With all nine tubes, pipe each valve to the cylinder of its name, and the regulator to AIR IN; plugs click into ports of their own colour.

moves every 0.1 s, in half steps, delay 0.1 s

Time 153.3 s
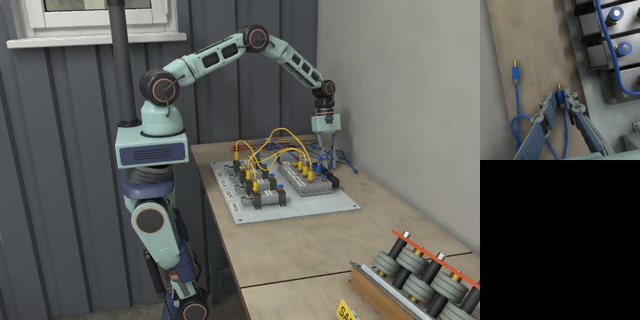C519 R584643644507596474403500475020e512527635

R497500506467500493500
R499502506467500491500
R499502504467500491500
R499504504467500491500
R499504504467500493500
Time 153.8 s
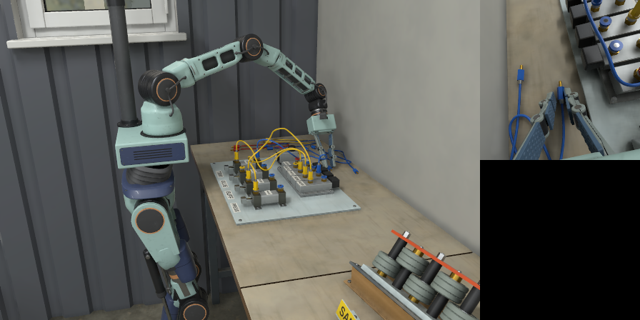C519 R583643646514584448403500475020e507537649

R499506504469500493500
R499506504481500495500
hold
R500504500
hold
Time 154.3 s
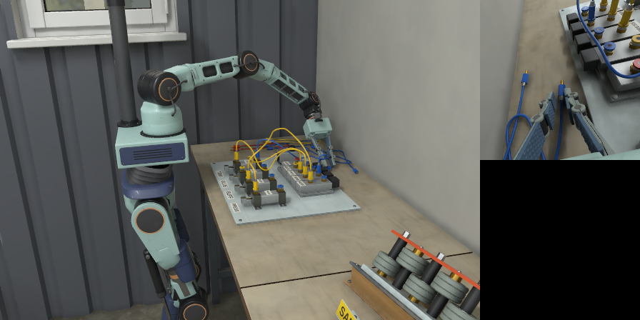C519 R583643647518570431403500475020e504551657

hold
hold
hold
hold
R500502500500500500509
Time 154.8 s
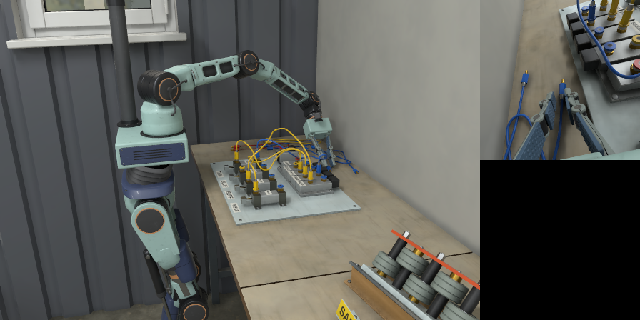C519 R583643646518570431403500475020e504551657

R500494500
R500484500
R501478494506506503500
R500482490512514504500
R501492484516522502500
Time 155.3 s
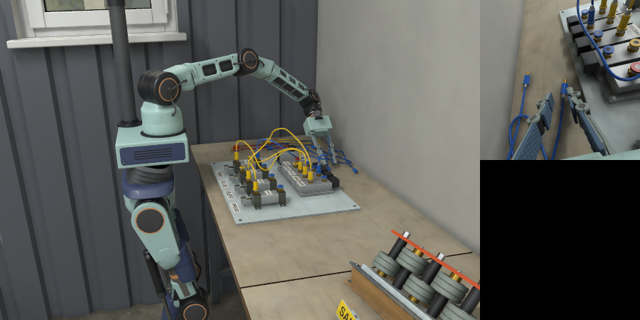C519 R583641646517571432403500476029e504548656

R499500482520528503500
R499506480518526503500
R501512484516520502500
R499518492510512502500
R499518496
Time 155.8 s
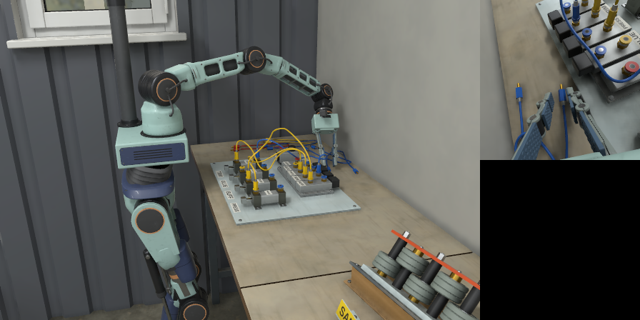C519 R583641642501581442400499497029e511547648

R498514500
hold
R500504502500500500500
R500504502500500500472
hold
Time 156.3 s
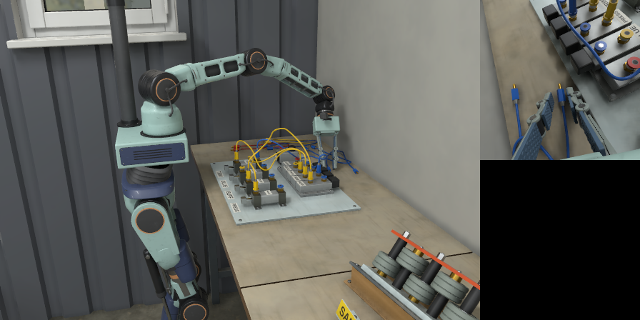C519 R583643641500582443400500499029e511548647

R500504500
hold
hold
hold
hold
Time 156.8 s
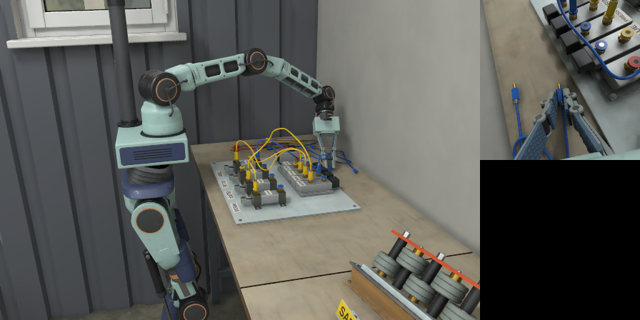C519 R583643641500582443400500499014e511548647

hold
hold
hold
R498502500500500500514
hold
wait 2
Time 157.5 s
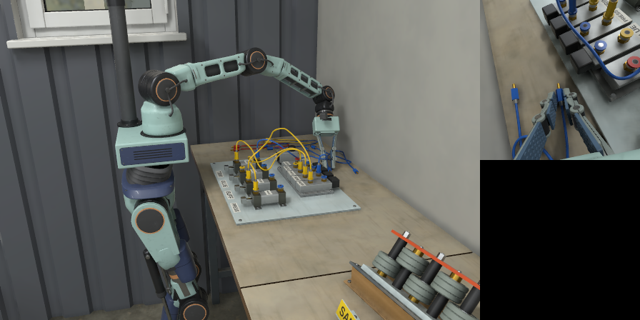C519 R583643641500582443400500499020e511548647

hold
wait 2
R502500500
R501492504e503496496
R502480512e503494496
R501466518
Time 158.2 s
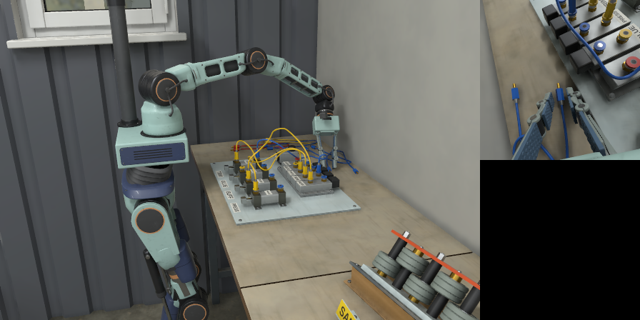C519 R583642642500582443400500499028e511547647

R499462518
R499472516
R501486508
hold
hold
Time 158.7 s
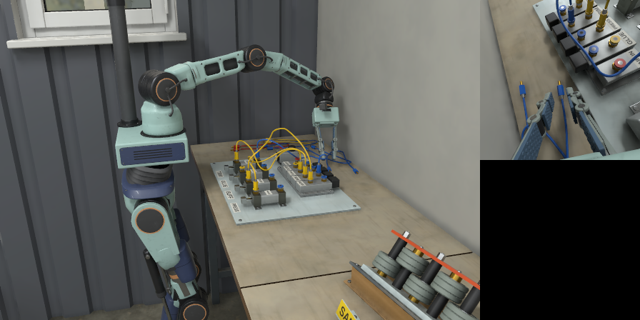C519 R583635646501582443400500499028e511545647

hold
R500512488500506500500
R499522478498510500500
R500528474498508502500
R499528480500506500500
R498524486
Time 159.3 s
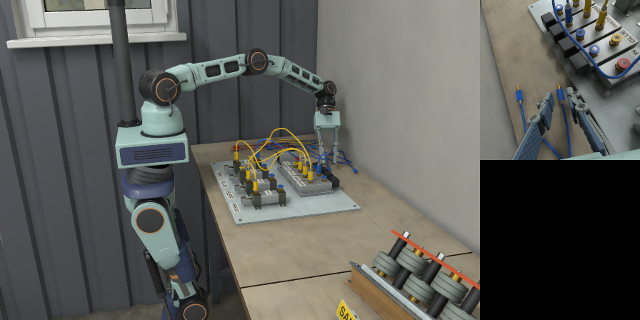C519 R583639642497582443400499504028e512549646

R499518492
R501510496
hold
hold
R500500500500500500472
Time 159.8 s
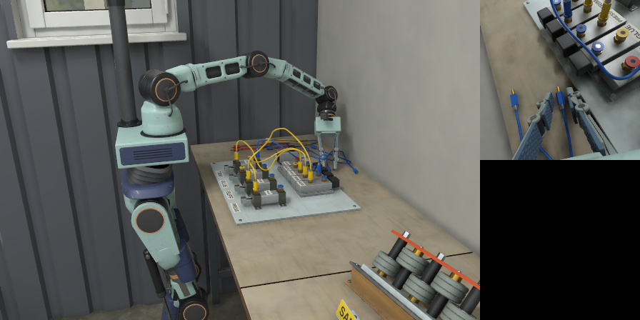C519 R583643640497582443400500506028e513550645

hold
hold
hold
hold
hold
